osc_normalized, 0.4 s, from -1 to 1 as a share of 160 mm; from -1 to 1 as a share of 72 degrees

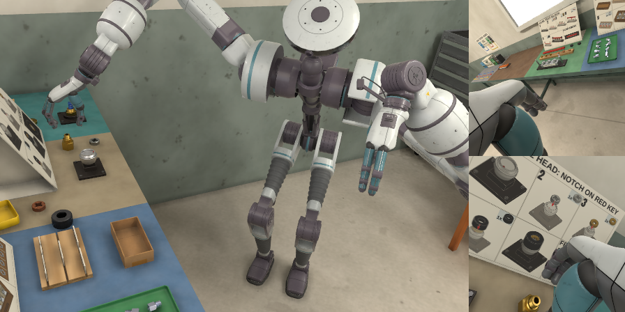R 501 -782 911, 0 0 -100, 56 -83 0, 61, tips 22 15 154, 33 97 155, 9 96 155. L 619 256 1080, 0 0 -100, -100 0 0, 119, tips 21 14 152, 30 -130 154, 6 -130 154. Base. Camera 1646 207 1675, -82 -25 -52, -34 94 8

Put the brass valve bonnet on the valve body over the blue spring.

[0.000, 0.007, -0.048, 0.002, 0.001, -0.005, 0.03, 0.000, 0.014, 0.000, 0.003, 0.002, 0.000, 0.000, 0.010, 0.000, 0.000, 0.000, 0.000, 0.000, 0.000, 0.000, -1.00, 0.000, 0.000, 0.000, 0.000, 0.000, 0.000, 0.000, 0.000, 0.000, 0.000, 0.000, 0.000]
